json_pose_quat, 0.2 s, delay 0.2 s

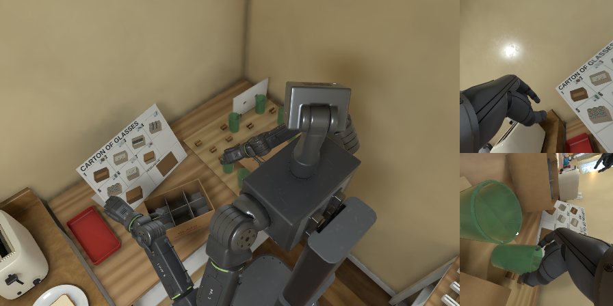R 465 -124 958, 58 -15 -80, 24 97 0, 34, tips 13 6 105, 13 70 105, 5 37 54, -8 34 49, -18 33 44. L 473 377 1157, 69 14 -70, -69 -15 -71, 9, tips 13 -24 104, 13 -55 105, 6 -37 62, -9 -34 56, -18 -33 50. Base. Camera -174 449 2173, 44 -40 -81, -67 -74 0
{"right": {"position": [0.465, -0.124, 0.958], "rotation": [0.314, 0.115, 0.942, -0.039], "gripper": 0.034, "thumb": [0.013, 0.006, 0.105], "index": [0.013, 0.070, 0.105], "middle": [0.005, 0.037, 0.054], "ring": [-0.008, 0.034, 0.049], "little": [-0.018, 0.033, 0.044]}, "left": {"position": [0.473, 0.377, 1.157], "rotation": [0.297, -0.717, 0.582, -0.243], "gripper": 0.009, "thumb": [0.013, -0.024, 0.104], "index": [0.013, -0.055, 0.105], "middle": [0.006, -0.037, 0.062], "ring": [-0.009, -0.034, 0.056], "little": [-0.018, -0.033, 0.050]}, "base": [0.000, 0.000, 0.000]}

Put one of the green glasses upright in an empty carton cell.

{"right": {"position": [0.466, -0.116, 1.016], "rotation": [0.316, 0.108, 0.942, -0.034], "gripper": 0.020, "thumb": [0.014, 0.021, 0.104], "index": [0.014, 0.056, 0.104], "middle": [0.005, 0.038, 0.053], "ring": [-0.008, 0.035, 0.048], "little": [-0.018, 0.034, 0.043]}, "left": {"position": [0.473, 0.377, 1.158], "middle": [0.005, -0.037, 0.063], "ring": [-0.009, -0.033, 0.056], "little": [-0.018, -0.033, 0.049]}, "base": [0.000, 0.000, 0.001]}
